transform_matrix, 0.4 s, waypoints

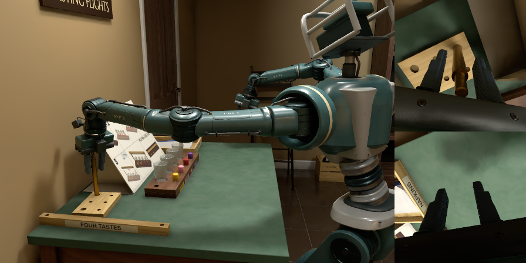R 623 -160 137, 24 18 -95, -78 -54 -30, 35. L 547 622 113, 21 2 -98, 9 -100 -1, 36. Base. Camera -461 1009 488, 75 -62 -25, -64 -77 -3
right matrix: 0.573 -0.783 0.242 0.623 -0.820 -0.543 0.183 -0.160 -0.012 -0.303 -0.953 0.137; gripper: 0.035
left matrix: 0.974 0.088 0.209 0.547 0.085 -0.996 0.024 0.622 0.210 -0.006 -0.978 0.113; gripper: 0.036
base: 0.000 0.000 0.000

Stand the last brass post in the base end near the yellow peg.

right matrix: 0.573 -0.783 0.242 0.623 -0.820 -0.543 0.183 -0.160 -0.012 -0.304 -0.953 0.138
left matrix: 0.974 0.088 0.209 0.547 0.085 -0.996 0.024 0.623 0.210 -0.006 -0.978 0.113; gripper: 0.033
